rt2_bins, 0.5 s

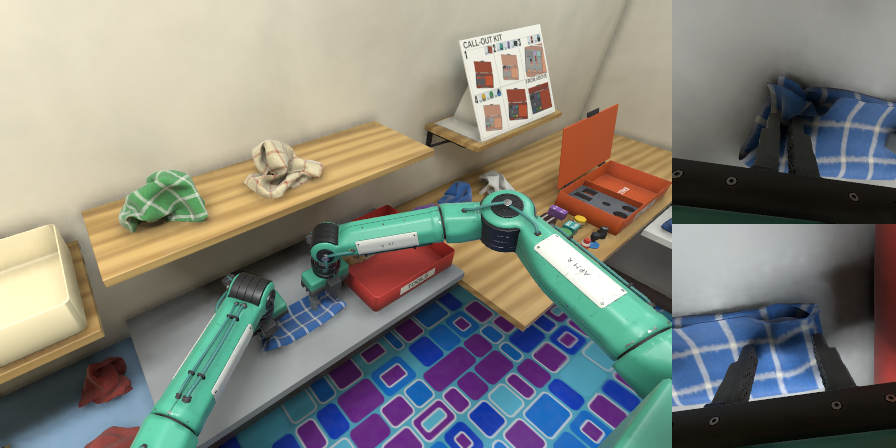R 727 -66 860, 9 0 -100, 1 -100 0, 54. L 728 98 861, 25 -17 -95, 1 -98 18, 8. Base. Camera 183 281 1605, 64 -46 -61, -58 -81 -1

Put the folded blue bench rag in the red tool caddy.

0 128 128 121 128 128 128 131 128 128 128 128 128 128 245 128 128 128
